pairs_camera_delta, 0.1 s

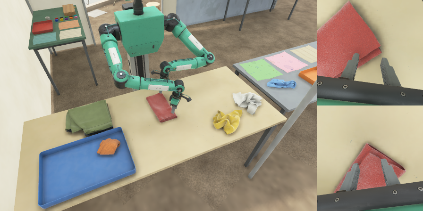R 113 30 1392, -9 74 66, -39 59 -71, 45. L 26 -124 1543, -12 75 66, 38 -58 72, 45. Base. Camera 1870, -2 -70 -72

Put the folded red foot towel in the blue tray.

R: position x=-10 y=+3 z=+0 rotation rx=+1.1 ry=-5.5 rz=-7.3 | L: position x=-9 y=+6 z=-3 rotation rx=+1.1 ry=-5.2 rz=-7.6 | base forward=+0 left=+0 turn_left=+0.0
